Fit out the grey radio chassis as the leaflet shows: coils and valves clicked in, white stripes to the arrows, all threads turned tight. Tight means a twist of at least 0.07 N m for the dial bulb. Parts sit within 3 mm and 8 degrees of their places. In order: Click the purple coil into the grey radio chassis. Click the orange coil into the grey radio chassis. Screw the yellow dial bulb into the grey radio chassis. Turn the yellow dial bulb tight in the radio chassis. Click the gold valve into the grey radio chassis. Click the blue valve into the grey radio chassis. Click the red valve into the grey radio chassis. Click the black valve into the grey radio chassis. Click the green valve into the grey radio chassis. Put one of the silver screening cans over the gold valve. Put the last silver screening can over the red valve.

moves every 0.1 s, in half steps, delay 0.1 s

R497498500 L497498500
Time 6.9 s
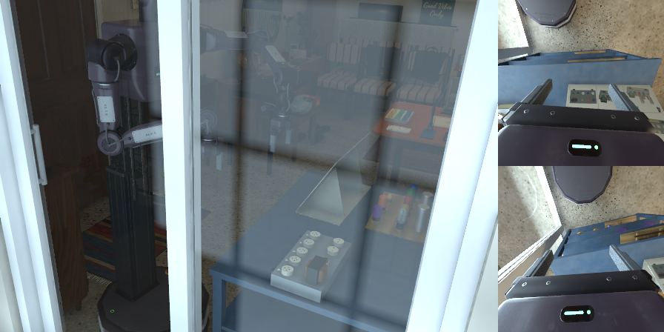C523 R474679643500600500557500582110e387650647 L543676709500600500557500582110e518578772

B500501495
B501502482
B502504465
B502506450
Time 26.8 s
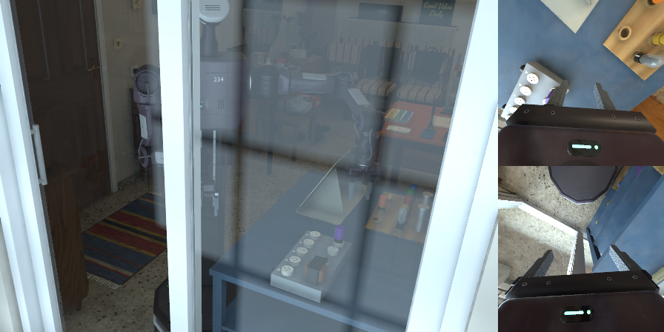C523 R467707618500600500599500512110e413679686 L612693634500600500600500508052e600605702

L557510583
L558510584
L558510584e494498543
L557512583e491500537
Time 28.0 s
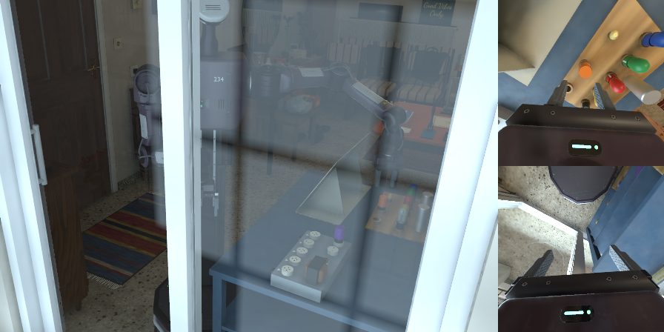C523 R467708618500600500599500512110e413679686 L649705682500600500600500508052e596603725

L504544511
L499534504
L498518503
hold
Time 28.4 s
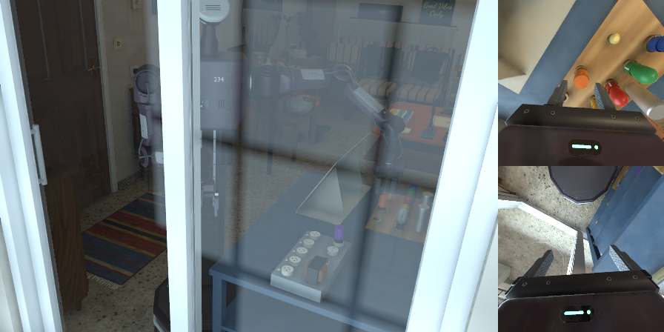C523 R467708618500600500599500511110e413679686 L650714684500600500600500508052e597604720

L497498500
L497498500
hold
hold
L499514502
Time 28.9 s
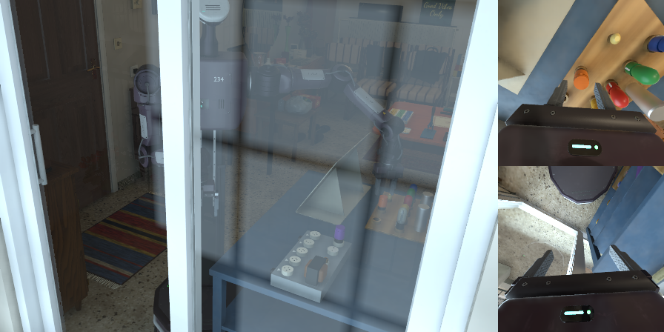C523 R467708618500600500599500512110e413679686 L650714684500600500600500508052e597604720

L499532502
L499540502
L499538502
L497530500
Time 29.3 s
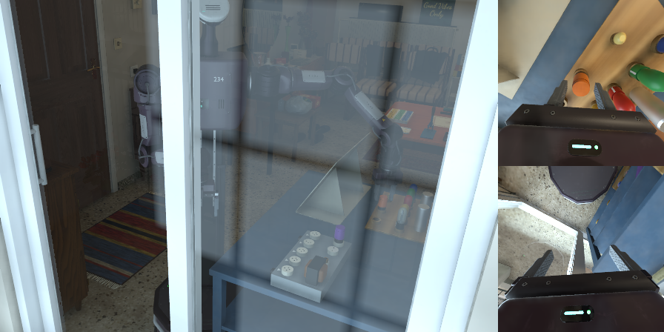C523 R467708618500600500599500512110e413679686 L651720684500600500600500508052e598605716

L496520502
L496510502
hold
hold
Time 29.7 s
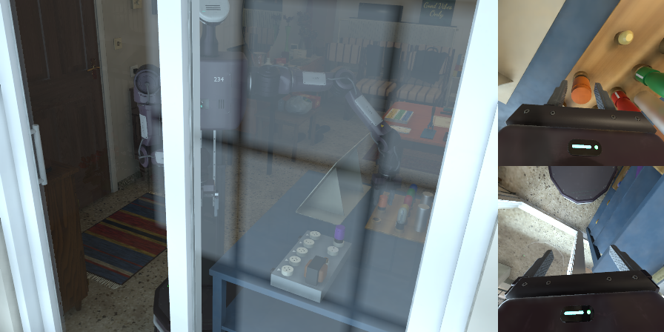C523 R467708618500600500599500512110e413679686 L651726684500600500600500508052e599606712

L498496503500500500460
L498496503500500500460
L499498502500500500460
hold
L497496500501500498460
L498496503501500498490
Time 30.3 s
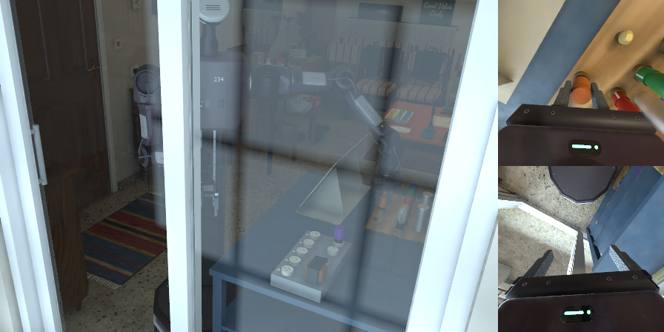C523 R467708618500600500599500512110e413679686 L651726684500600500600500508034e599606712

L498498503500500500490
L498498503500500500490
L497496500
hold
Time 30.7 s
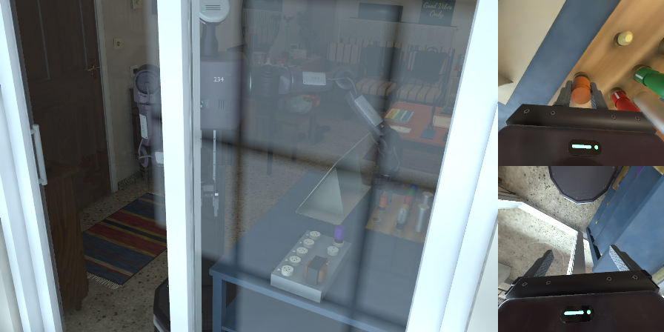C523 R467708618500600500599500512110e413679686 L651726685500600501600500508033e599606712

hold
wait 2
L497474500
L496450499
L487438487
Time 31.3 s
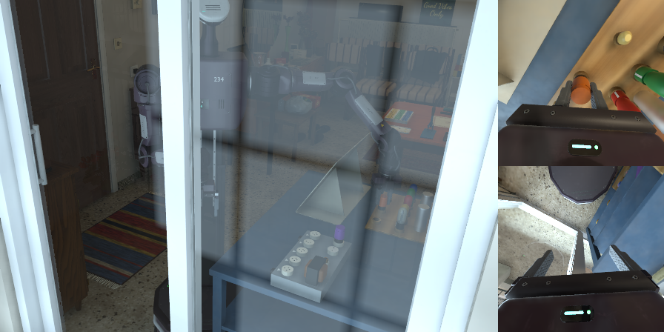C523 R467708618500600500599500512110e413679686 L651725684500600501600500508033e599606714

L475436473
L460448451
L448464431
L440474417
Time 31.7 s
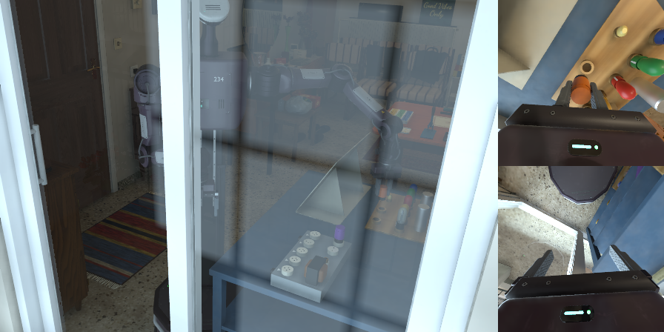C523 R467707618500600500599500512110e413679686 L646711678501600500600499508033e597603721

L437478412499502502500
L436478414
L436478414
L436478414
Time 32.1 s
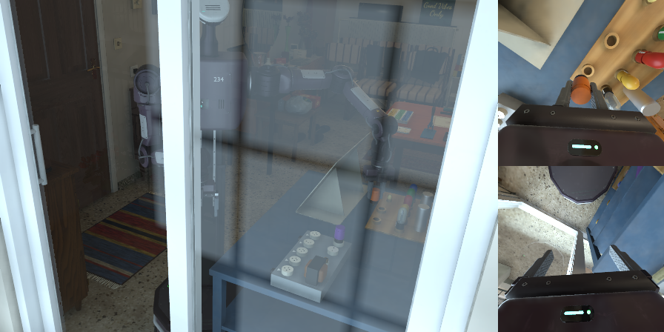C523 R467708618500600500599500511110e413679686 L632706659500600500600500507033e598604716

L436478414500502500500
L434478412
L434478412
L436478414
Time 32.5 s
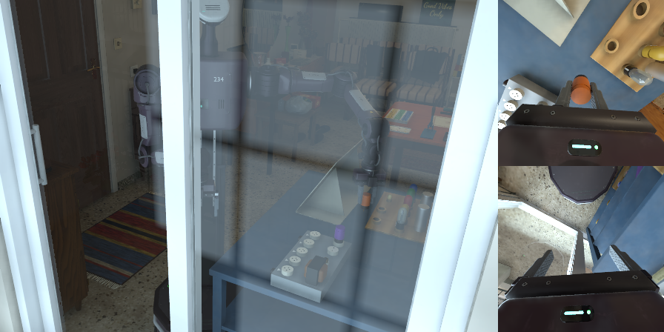C523 R467708618500600500599500512110e413679686 L620702642500600500600500507033e600605706

L436478414500502500500
L436478414e494500421
L436476414e489496414
L436476414e483498412
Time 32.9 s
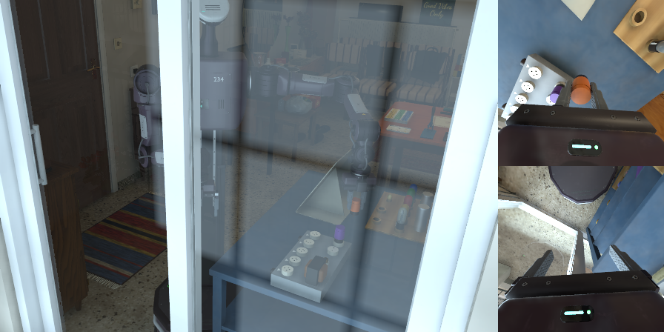C523 R467708618500600500599500512110e413679686 L604698620500600500600500506033e599606690

L436482416e477494413
L441492426500502500500e473488418
L451502436e473484425
L464518451e472496439
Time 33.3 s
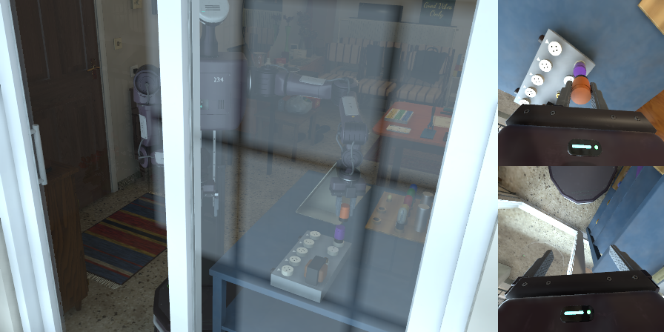C523 R467708618500600500599500512110e413680686 L592694603500600500600500505033e594605672

L473534463e474510449
L482550478
L487554487
L492550497
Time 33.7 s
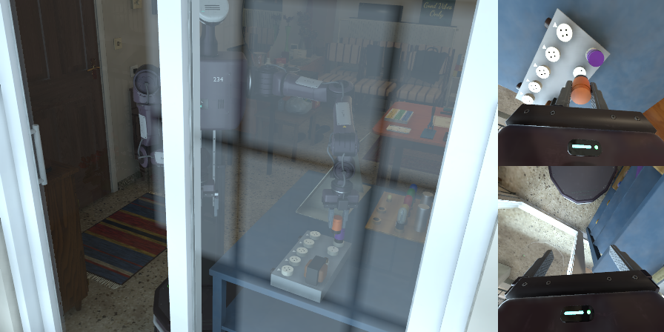C523 R467707618500600500599500512110e413679686 L585702592500600501600500505033e589606661

L494538501
L498520503
L498504503
hold
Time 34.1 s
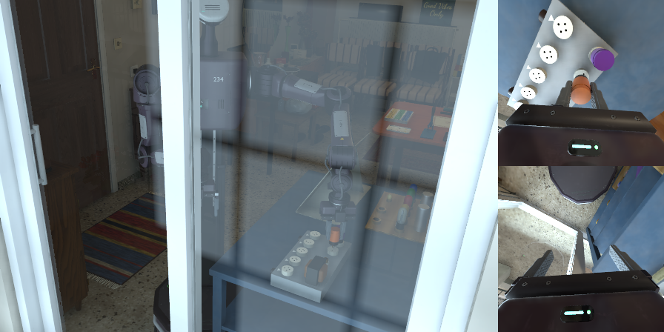C523 R467708618500600500599500512110e413679686 L584711592500600501600500505033e587610659

L499498502
L499498502
hold
hold
hold
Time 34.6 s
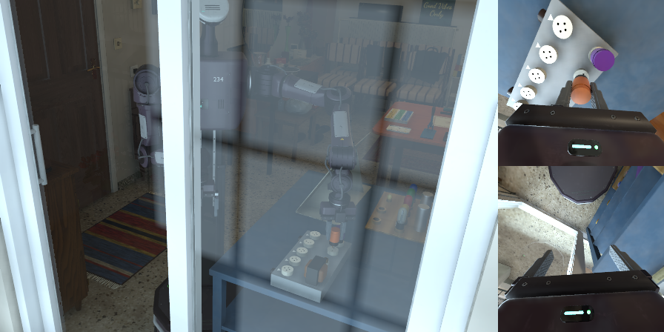C523 R467708618500600500599500512110e413679686 L584711592500600500600500505033e587610659

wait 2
L499506502
L499514502
L498516503
L498516503
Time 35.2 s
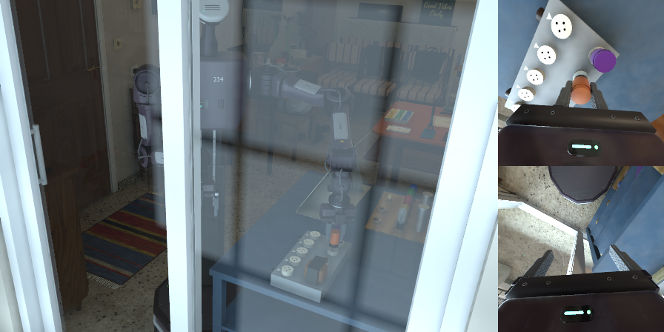C523 R467708618500600500599500512110e413679686 L584713592500600501600500505033e586611658

L498518503
L498520503
L499520502
L499524502
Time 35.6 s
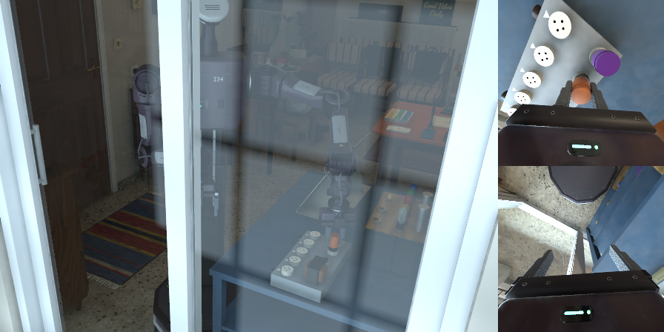C523 R467707618500600500599500512110e413679686 L584716592500600500600500505033e586613658

L499526502
L498524503
L499516504
L499510504
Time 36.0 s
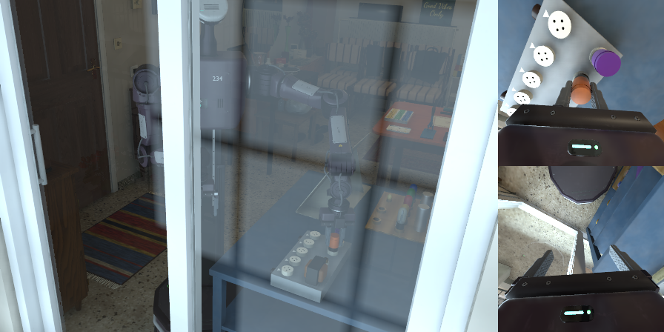C523 R467708618500600500599500512110e413679686 L584717592500600500600500505033e585613657

L498508503
hold
hold
hold
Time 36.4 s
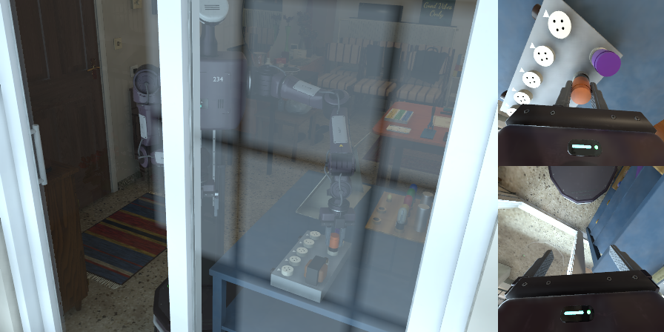C523 R467708618500600500599500512110e413679686 L584717592500600500600500505033e586613657

L498502503
L498498503
L498496503
L498494503
hold
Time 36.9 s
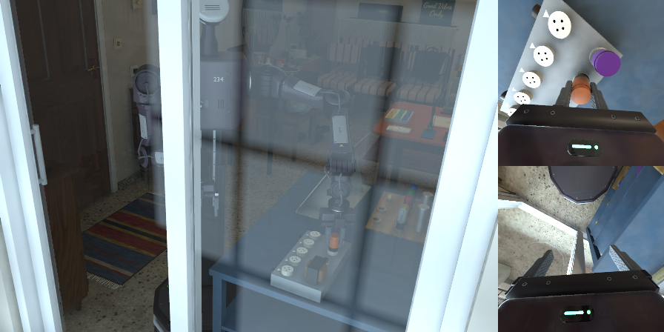C523 R467708618500600500599500511110e413679686 L584717592500600500600500505033e586613658

hold
hold
L498502503
L498510503500500500512
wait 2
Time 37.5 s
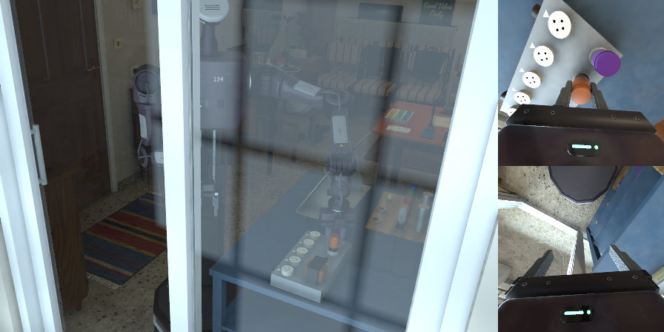C523 R467707618500600500599500512110e413679686 L584717592500600500600500505033e586613658

hold
L498510503
hold
hold
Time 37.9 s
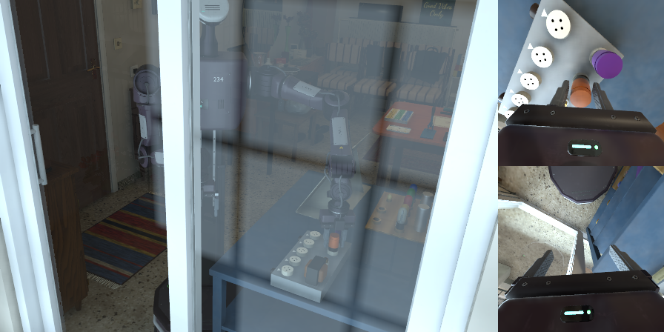C523 R467708618500600500599500512110e413679686 L584718592500600500600500505045e585614657

hold
hold
hold
hold
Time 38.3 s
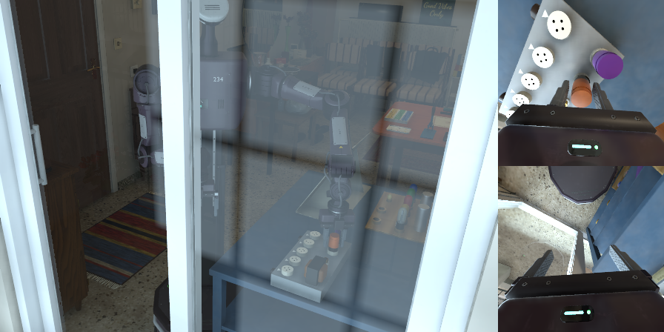C523 R467707618500600500599500512110e413679686 L584718592500600500600500505045e586614658

L499476502
L498450503e506472502
L501432506
L503424510
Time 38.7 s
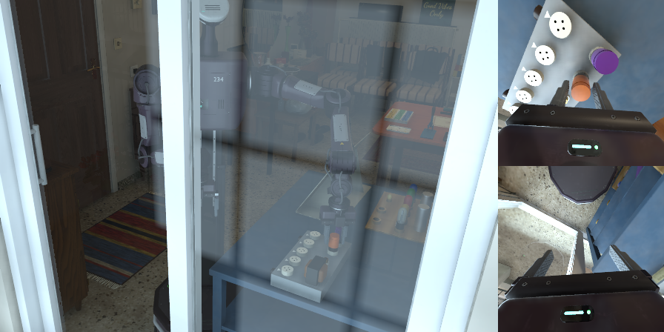C523 R467708618500600500599500512110e413679686 L584713592500600500600500505045e587611659

L509424520
L518432532
L528446548501498498500
L538462561501496498500
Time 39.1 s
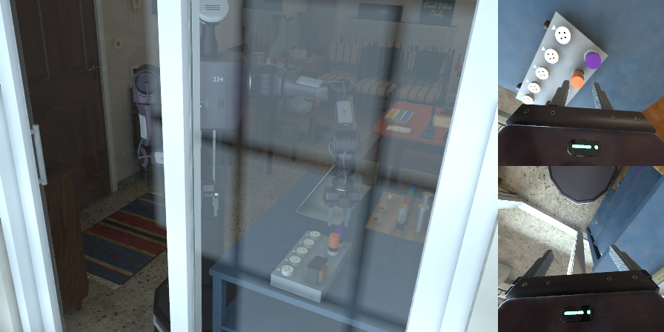C523 R467708618500600500599500512110e413679686 L587697596500600500600500505045e591604666

L547482576500492500500
L554498586500486500500
L557510589500484500500
L558514591500484500493
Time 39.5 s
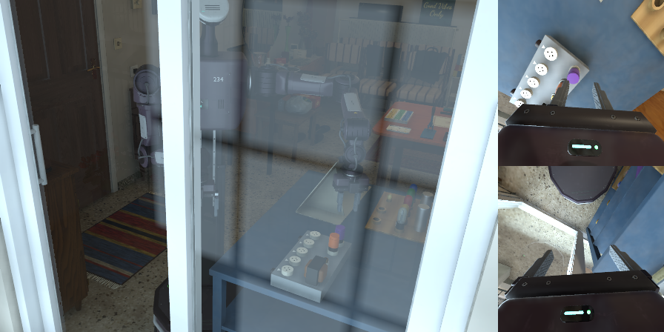C523 R467708618500600500599500512110e413679686 L597693611501600500599499511045e598603682

L558514591500484500500
L557512589500486500500
L557514589502486501500
L557514589500484500500
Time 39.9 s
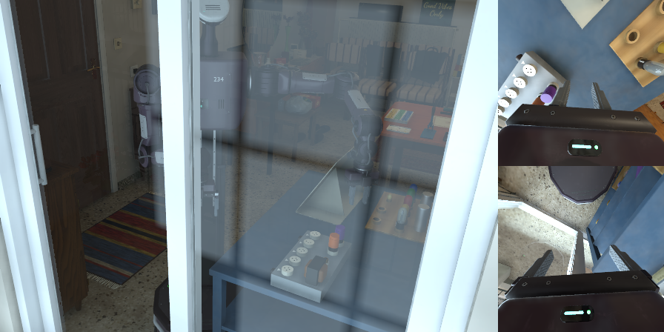C523 R467707618500600500599500512110e413679686 L611696631500600500597500523038e600605700

L559514590500484500500
L558514591501484498500
Re504500495 L558514591501484498500e490508551
L557512589498484499500
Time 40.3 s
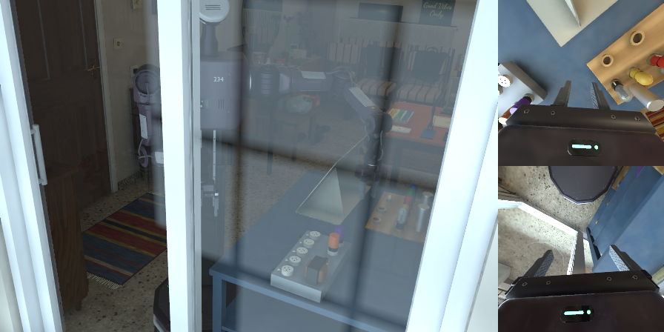C523 R467708618500600500599500512110e413679686 L625700650500600500594500535038e599605714

L557512589498484499500
L558514591500484500500
L557514589500486500500
L559514590501486498500
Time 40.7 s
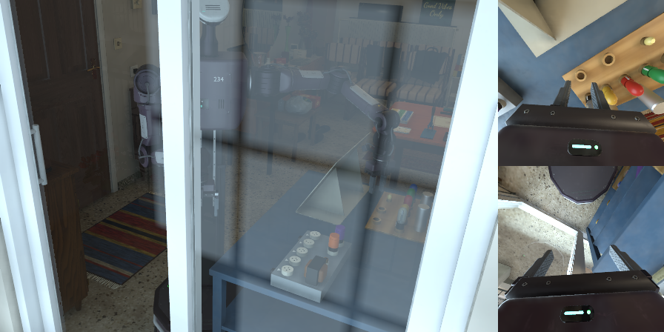C523 R467707618500600500599500512110e413679686 L638703670500600500589500546038e596606724

L559514590501484498500
L557512589500484500500e500508497
L556512587500484500500
L553514585500484500500
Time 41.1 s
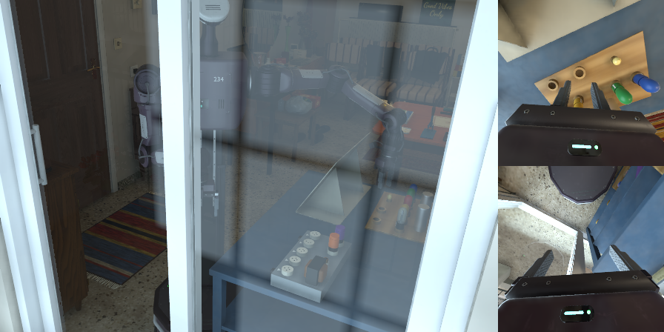C523 R467708618500600500599500511110e413679686 L650707687500600500584500554038e595606726

L545520572501490498500
L536526554500494497500
L524536537
L515544527e509500456
